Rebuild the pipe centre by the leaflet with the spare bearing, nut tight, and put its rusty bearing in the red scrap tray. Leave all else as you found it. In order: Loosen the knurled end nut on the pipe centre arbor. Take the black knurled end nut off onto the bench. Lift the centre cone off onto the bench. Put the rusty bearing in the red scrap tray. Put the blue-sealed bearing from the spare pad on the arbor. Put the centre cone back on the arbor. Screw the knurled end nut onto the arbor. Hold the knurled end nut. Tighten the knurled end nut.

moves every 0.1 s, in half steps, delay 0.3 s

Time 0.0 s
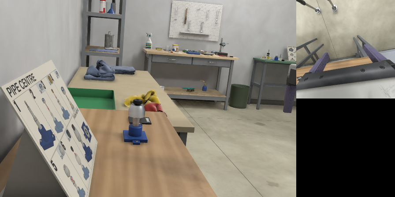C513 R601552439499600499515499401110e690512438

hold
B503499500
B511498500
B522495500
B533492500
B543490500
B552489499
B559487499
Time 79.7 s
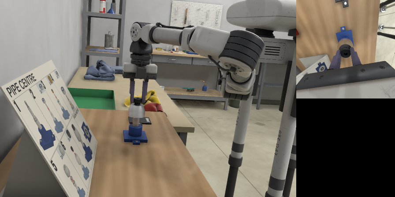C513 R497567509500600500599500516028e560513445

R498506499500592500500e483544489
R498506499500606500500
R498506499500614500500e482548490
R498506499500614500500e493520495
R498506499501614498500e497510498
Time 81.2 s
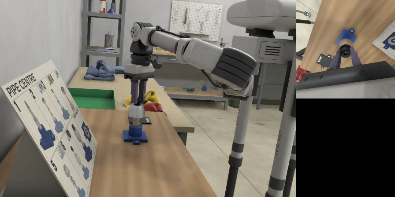C513 R497567509500600500433500425028e555524442

R498506499500614500500e503498499
R498506499500614500500e498506499
R498506499500616500500e503498499
R498506499501616498500e496508499
R500506500503614499500e503500499
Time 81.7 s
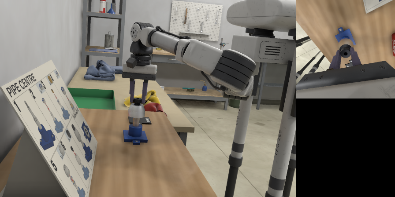C513 R497567509500600500402500519028e556524442

R500506500503614499500e499510497
R500504500500614500500e503496499
R498504499500602500500e501502498
R498504499502582501500
R499504497500550500500e495518497
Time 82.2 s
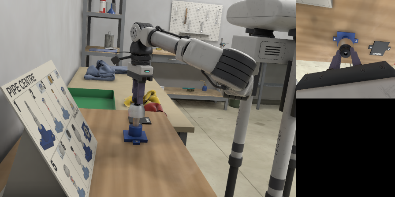C513 R497568509500600500466500594028e555525442

hold
hold
hold
R498506499500500500510
R501506498500500500507
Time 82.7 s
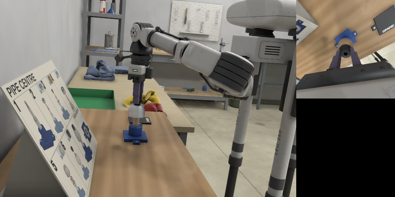C513 R497568509500600500525500597028e555526442

hold
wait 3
R499498502500484500500
R499498502500454500500e508478503
R500498500500422500500
R500498500500400500500e519454508
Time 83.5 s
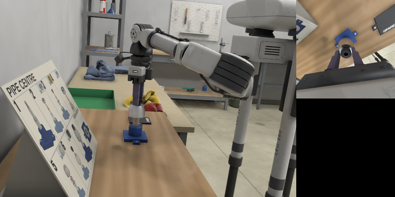C513 R497568509500600500525500597035e555527442

R500500500500390500500
R500500500500388500500e518450512
R500500500500388500500e511476505
R500498500498386499500e499496502
R500500500498386499500e497502501
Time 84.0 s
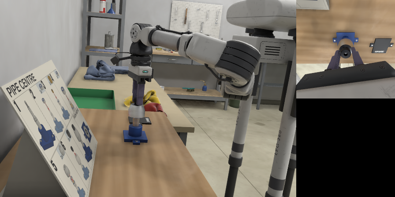C513 R497568509500600500456500590035e558518443

R499500502500386500500e497508498
R500500500500386500500
R500498500498388499500e500498500
R500498500498388499500e499498502
R499500502500386500500e497508498
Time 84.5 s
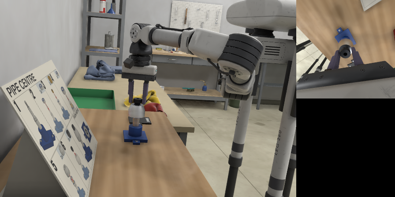C513 R497568509500600500400500508035e559515444

R500500500500386500500e501496503
R500500500498386499500e500500500
R500500500498386499500e500500500
R500500500500386500500e500502500
R500500500500388500500e499506497
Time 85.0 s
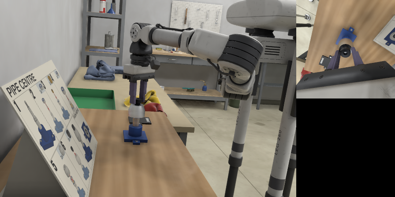C513 R497568509500600501442500418035e559515444

R500500500498388499500e500496500
R500500500498386499500e499496502
R500498500500386500500e502496501
R500498500500386500500e499508497
R500500500500386500500e498506499
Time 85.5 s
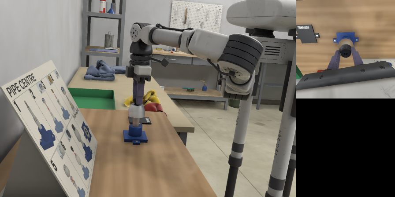C513 R497568509500600500541500409035e559514444

R500502500498394499500e498504499
R500500500498408499500
R500498500500436500500
R500498500499470502500
R500500500
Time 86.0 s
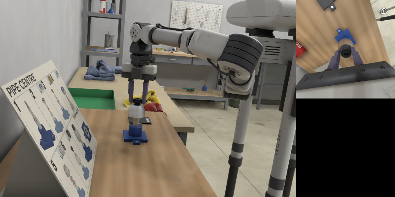C513 R497568509500600500599500487035e559515444

R500502500500500500500
R500500500
R500500500500500500464
hold
hold
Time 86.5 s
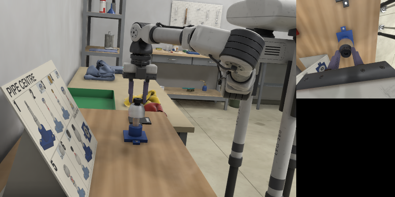C513 R497568509500600500599500516035e560512445

hold
hold
hold
R497500501500518500500
R498500499502548501500
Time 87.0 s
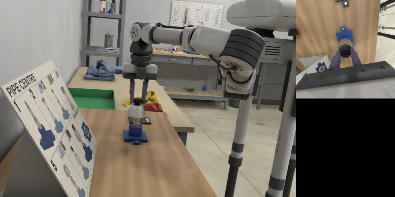C513 R497568509500600500599500516029e560512445

R498500499502578501500
R498500499500598500500
R498500499500610500500e480548491
R498500499502614501500e489530495
R498500499502614501500e496512499
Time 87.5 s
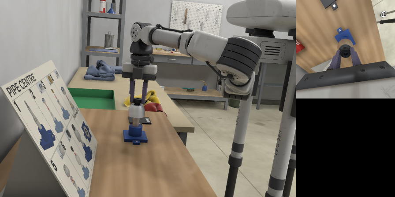C513 R497568509500600500597500476029e558517443

R498500499500614500500e497504501
R498500499500616500500e498504499
R497500501503616499500e498504499
R497502501503614499500e500500500
R497502501502614501500e500502500
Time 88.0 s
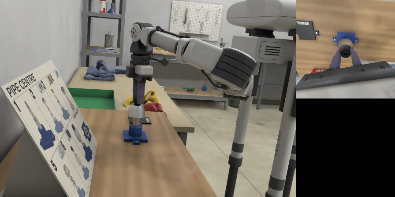C513 R497568509500600500530500405029e556524442

R497500501502614501500e501502498
R497500501502616501500e501504498
R497502501502616501500e500502500
R497502501503614499500e498506499
R499502502503614499500e501502498
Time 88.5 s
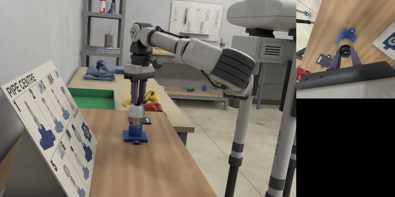C513 R497568509500600499434500425029e555524442

R499502502503616499500e500502500
R499502502503616499500e500502500
R499502502503614499500e500502500
R499502502501614498500e498502499
R499502502500616500500e498504499
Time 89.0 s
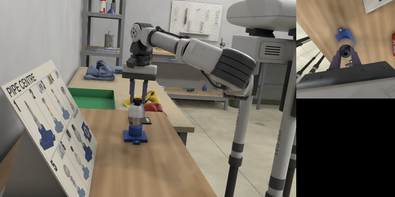C513 R497568509500600500402500519029e555524442

R499502502503616499500e500502500
R500502500503616499500e500502500
R500502500502608501500e502498501
R500502500502592501500
R500502500500564500500e494516498
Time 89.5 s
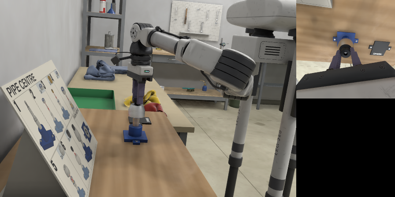C513 R497568509500600500467500594029e555524442

R500502500500532500500
hold
hold
R500502500501500498510
R500502500501500498507
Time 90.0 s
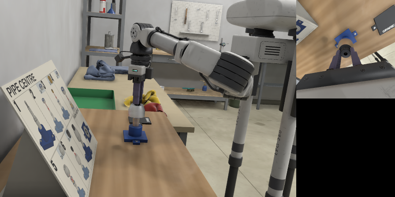C513 R497568509500600500525500597029e555526442

hold
R500502500500498500500
hold
hold
R500498500500494500500
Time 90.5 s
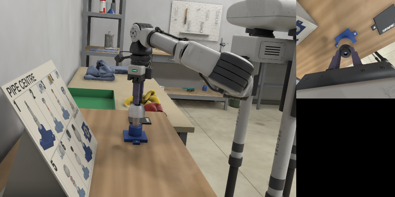C513 R497568509500600500526500597036e554526442

R500498500500468500500
R500500500500438500500e512472503
R500500500500412500500
R500498500500394500500e522452507
R500500500499388502500
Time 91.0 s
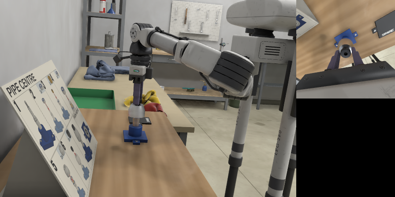C513 R497568509500600500510500600036e555526442

R500500500499386502500e512470508
R500500500500386500500e507484505
R500500500500386500500e496502502
R500500500498388499500e497502501
R500500500500388500500e497504501
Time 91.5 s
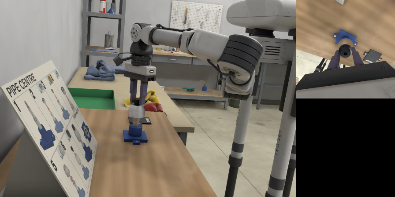C513 R497568509500600500423500564036e559515444

R500500500500386500500e502496501
R500500500500386500500e500498500
R500500500498386499500e497502501
R500500500498386499500e499498502
R500500500500388500500e499500502
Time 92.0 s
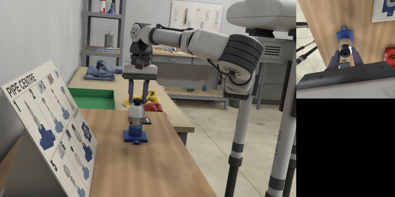C513 R497568509500600500406500467036e559515444

R500498500500388500500e502494501
R500500500500386500500e498504499
R500500500500386500500e500502500
R500500500500386500500e498506499
R500500500498386499500e501494503
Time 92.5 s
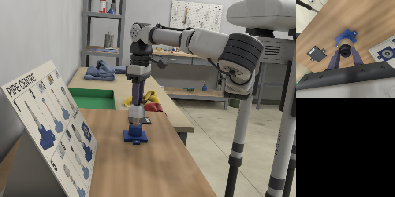C513 R497568509500600500480500402036e559514444

R500500500498386499500e499498502
R500500500500388500500e498504499
R500500500500388500500e501500498
R500500500500388500500e503498499
R500500500500400500500e499502502
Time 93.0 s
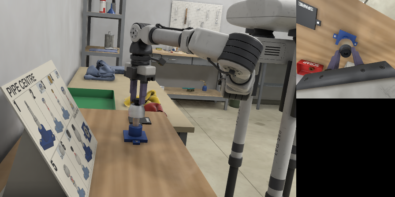C513 R497568509500600500574500433036e559514444

R500500500500420500500
R500500500500452500500
hold
hold
hold
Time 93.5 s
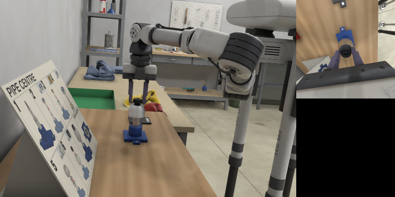C513 R497568509500600500599500513036e560514444

R500500500500500500464
hold
hold
hold
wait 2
R497500501500518500500
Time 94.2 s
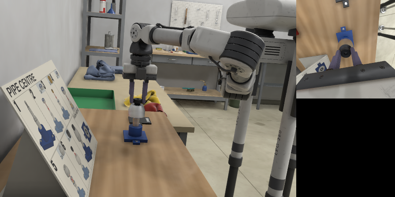C513 R497568509500600501599500517029e560513445

R498500499500548500500
R498500499500578500500
R498500499500598500500e482544490
R498500499502610501500
R498500499502614501500e489530495
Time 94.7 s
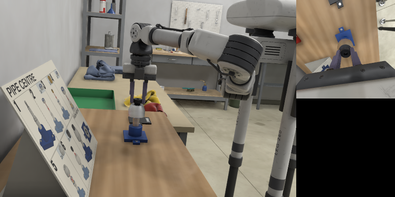C513 R497568509500600500600500494028e559515444

R498500499502614501500e496510499
R498500499502614501500e501502498
R497502501502616501500e497504501
R497502501502614501500e500500500
R497502501502614501500e500502500
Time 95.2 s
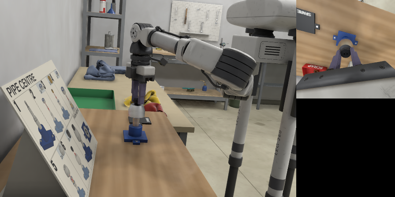C513 R497568509500600500549500413028e556524442

R497502501502614501500e501504498
R497502501503614499500e501502498
R497502501503614499500e501502498
R497502501503616499500e501504498
R497502501503616499500e499508497
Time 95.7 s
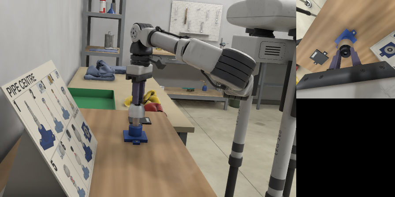C513 R497568509500600499450499413028e555524442

R499502502503614499500e501502498
R499502502503614499500e501502498
R499502502503614499500e500502500
R499502502503614499500e498506499
R499502502503614499500e500500500
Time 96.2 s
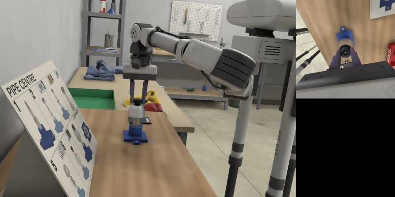C513 R497568509500600500400500499028e555524442

R499502502502614501500e500502500
R499502502502614501500e500502500
R500502500503616499500e501504498
R500502500503608499500e502498501
R500502500502592501500
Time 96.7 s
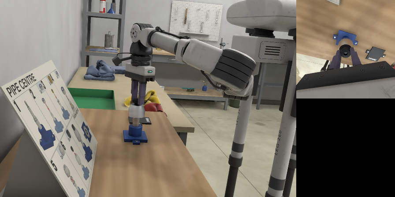C513 R497568509500600500448500585028e555524442

R500502500502564501500e494518498
R500502500500532500500
hold
hold
R500502500501498498510
